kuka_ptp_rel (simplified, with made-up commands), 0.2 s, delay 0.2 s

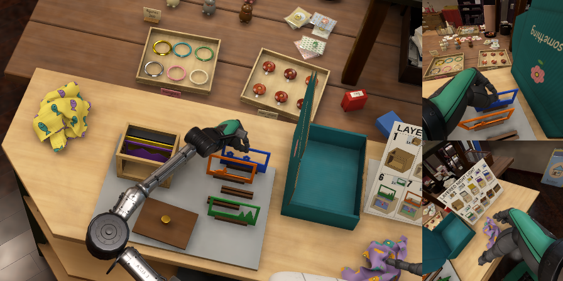R joints 10 115 66 131 -71 84 -43, 418 -142 299, 42 63 -65, 61 -73 -31, 96, tips 15 -12 123, 21 106 124, 4 106 125, -13 107 122, -28 104 102. L joints -12 105 36 100 103 -43 49, 628 338 121, 19 -54 -82, -95 -32 -1, 0, tips 15 -40 125, 16 -54 126, 6 -43 71, -10 -40 63, -21 -39 57. Torso joints 107. Base. Camera -384 110 1694, 52 17 -84, 43 -90 9

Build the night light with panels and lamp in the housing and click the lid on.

L: PTP_REL {A1 2.21, A2 1.71, A3 1.96, A4 -3.25, A5 3.44, A6 -4.47, A7 -1.88}
L: SET_middle({middle_x 0.0, middle_y 0.0, middle_z -1.7})
L: SET_little({little_x -0.5, little_y -1.1, little_z -1.4})
